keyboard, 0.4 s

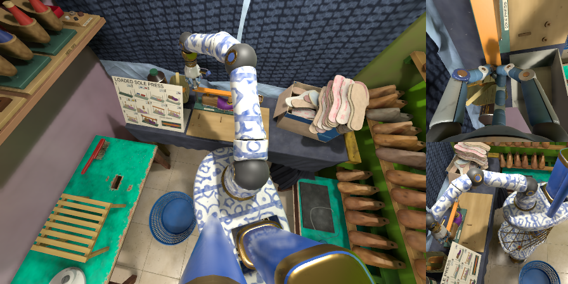R -108 640 649, 1 100 1, -76 1 -65, 7, tips 0 -16 146, 9 2 144, 0 9 141. Base. Head -15 66. Camera 1570, 0 91 41, 100 0 0

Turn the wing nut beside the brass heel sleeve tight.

> r1 w1 e3 thumb 0 1 0 index -1 1 -1
